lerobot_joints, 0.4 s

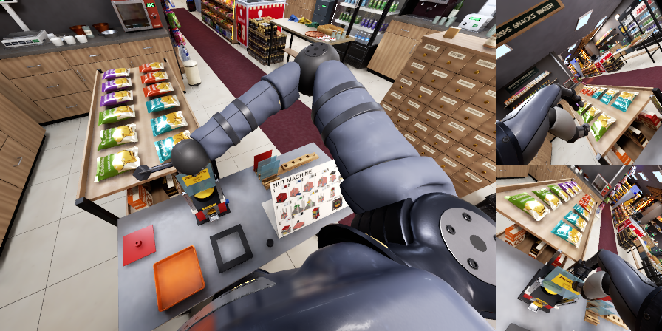R joints 101 20 -111 119 51 -81 111, 483 -16 382, 7 0 -100, 100 -5 7, 0, tips 15 39 124, 23 53 126, 6 54 125, -10 42 58, -21 41 53. L joints -44 70 64 125 98 -41 -9, 460 370 561, 52 -25 -82, -74 35 -57, 35, tips 15 -22 124, 24 -71 125, 7 -71 125, -10 -40 66, -22 -39 59. Torso joints 879. Base. Head -27 52. Camera 117 -33 823, 55 -28 -79, -45 -89 0
{"right_j1.pos": 101.1, "right_j2.pos": 19.9, "right_j3.pos": -110.5, "right_j4.pos": 119.2, "right_j5.pos": 50.5, "right_j6.pos": -81.3, "right_j7.pos": 110.5, "right_grip.pos": 0, "right_thumb_x.pos": 14.7, "right_thumb_y.pos": 38.7, "right_thumb_z.pos": 124.4, "right_index_x.pos": 23.4, "right_index_y.pos": 52.7, "right_index_z.pos": 125.6, "right_middle_x.pos": 6.2, "right_middle_y.pos": 54.1, "right_middle_z.pos": 125.4, "right_ring_x.pos": -10.0, "right_ring_y.pos": 42.0, "right_ring_z.pos": 58.3, "right_little_x.pos": -21.3, "right_little_y.pos": 40.9, "right_little_z.pos": 52.9, "left_j1.pos": -44.3, "left_j2.pos": 70.2, "left_j3.pos": 63.7, "left_j4.pos": 125.5, "left_j5.pos": 97.7, "left_j6.pos": -41.0, "left_j7.pos": -9.0, "left_grip.pos": 36, "left_thumb_x.pos": 15.4, "left_thumb_y.pos": -21.7, "left_thumb_z.pos": 124.2, "left_index_x.pos": 23.8, "left_index_y.pos": -71.4, "left_index_z.pos": 124.9, "left_middle_x.pos": 6.7, "left_middle_y.pos": -71.4, "left_middle_z.pos": 125.0, "left_ring_x.pos": -10.0, "left_ring_y.pos": -40.4, "left_ring_z.pos": 66.1, "left_little_x.pos": -21.6, "left_little_y.pos": -39.3, "left_little_z.pos": 59.3, "t1.pos": 878.5, "forward.pos": 0.0, "left.pos": 0.0, "turn_left.pos": 0.0, "pan.pos": -26.6, "tilt.pos": 52.1}

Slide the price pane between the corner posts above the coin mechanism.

{"right_j1.pos": 97.9, "right_j2.pos": 17.8, "right_j3.pos": -111.6, "right_j4.pos": 117.4, "right_j5.pos": 48.8, "right_j6.pos": -84.3, "right_j7.pos": 115.5, "right_grip.pos": 0, "right_thumb_x.pos": 15.5, "right_thumb_y.pos": 43.4, "right_thumb_z.pos": 122.6, "right_index_x.pos": 22.9, "right_index_y.pos": 50.5, "right_index_z.pos": 124.5, "right_middle_x.pos": 6.0, "right_middle_y.pos": 52.4, "right_middle_z.pos": 124.6, "right_ring_x.pos": -10.0, "right_ring_y.pos": 41.0, "right_ring_z.pos": 60.2, "right_little_x.pos": -21.3, "right_little_y.pos": 40.3, "right_little_z.pos": 55.1, "left_j1.pos": -44.3, "left_j2.pos": 70.2, "left_j3.pos": 63.7, "left_j4.pos": 125.6, "left_j5.pos": 97.6, "left_j6.pos": -41.0, "left_j7.pos": -8.9, "left_grip.pos": 36, "left_thumb_x.pos": 15.5, "left_thumb_y.pos": -21.8, "left_thumb_z.pos": 124.2, "left_index_x.pos": 23.8, "left_index_y.pos": -70.6, "left_index_z.pos": 124.9, "left_middle_x.pos": 6.7, "left_middle_y.pos": -71.3, "left_middle_z.pos": 125.0, "left_ring_x.pos": -10.0, "left_ring_y.pos": -40.4, "left_ring_z.pos": 66.1, "left_little_x.pos": -20.9, "left_little_y.pos": -39.4, "left_little_z.pos": 58.9, "t1.pos": 878.5, "forward.pos": 0.0, "left.pos": 0.0, "turn_left.pos": 0.0, "pan.pos": -26.6, "tilt.pos": 52.1}
